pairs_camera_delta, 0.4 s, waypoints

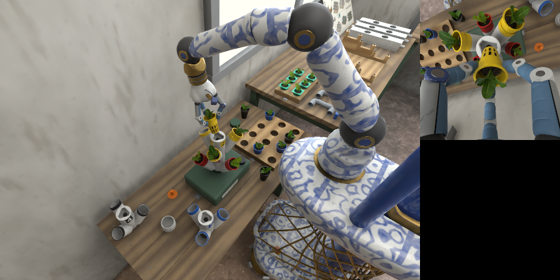R -1 -82 858, 24 71 66, -97 14 19, 40, tips 0 -28 146, 25 14 146, -23 14 146. Base. Camera 980, -3 -64 -77

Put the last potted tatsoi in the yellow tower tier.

position x=-55 y=-31 z=+53 rotation rx=-7.2 ry=-12.7 rz=-10.7 grip=-15 thumb thumb_x=+0 thumb_y=+7 thumb_z=-2 index index_x=-11 index_y=-7 index_z=-4 middle middle_x=+10 middle_y=-4 middle_z=-4 | base forward=+0 left=+0 turn_left=+0.0
